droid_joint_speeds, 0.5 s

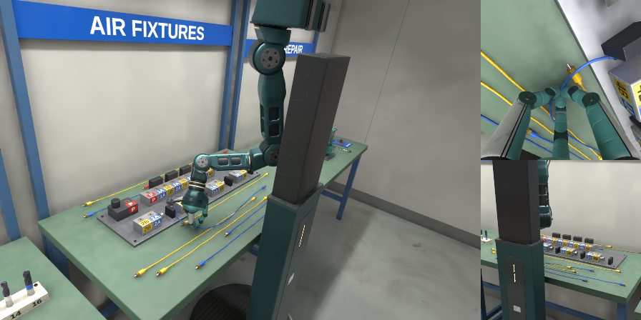R joints -44 -19 104 33 -75 104, 190 168 19, 4 -9 -99, 40 -91 10, 0, tips 0 -10 154, 7 4 154, -6 3 154. Torso joints 832. Base. Camera -421 887 730, 48 -78 -41, -82 -57 12

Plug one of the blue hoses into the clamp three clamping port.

[0.00, -0.03, 0.32, -0.03, -0.24, 0.16, 1.00, 0.000, 0.000, 0.000, 0.000, 0.000, 0.000, 0.000, 0.000, 0.000, 0.000, 0.000, 0.000, 0.000]
